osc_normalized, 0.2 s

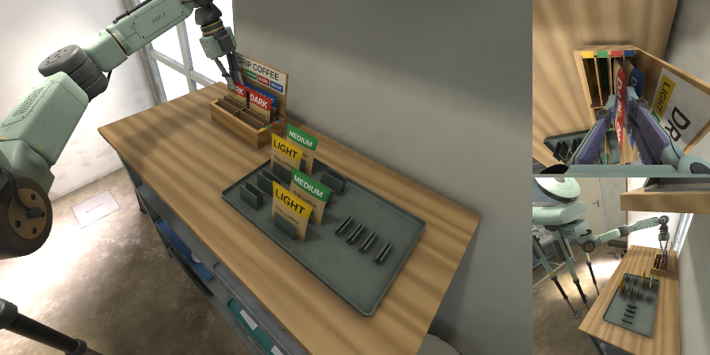R 867 108 136, 14 -30 -95, 96 -18 20, 12. Base. Camera 268 -412 502, 59 39 -71, 56 -83 2

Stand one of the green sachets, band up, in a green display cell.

[-0.020, -0.004, 0.140, 0.000, 0.000, 0.000, 0.79, 0.000, 0.000, 0.000]
